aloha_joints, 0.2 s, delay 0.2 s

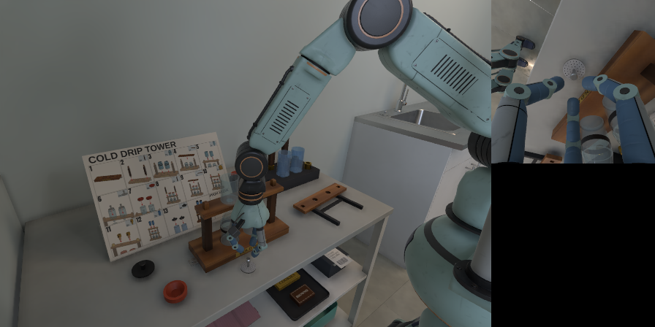R joints -47 47 101 -8 30 53, 329 379 72, -1 -1 -100, 100 2 -1, 28, tips 0 -22 147, 19 11 147, -19 11 147. Torso joints 308. Base. Camera -106 705 568, 74 -52 -42, -57 -82 3
[-0.827, 0.814, 1.757, -0.132, 0.524, 0.919, 0.19, 0.000, -0.022, 0.147, 0.019, 0.011, 0.147, -0.019, 0.011, 0.147, 0.308, 0.000, 0.000, 0.000]

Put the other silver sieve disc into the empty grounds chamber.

[-0.827, 0.843, 1.754, -0.138, 0.489, 0.929, 0.19, 0.000, -0.022, 0.147, 0.019, 0.011, 0.147, -0.019, 0.011, 0.147, 0.308, 0.000, 0.000, 0.000]
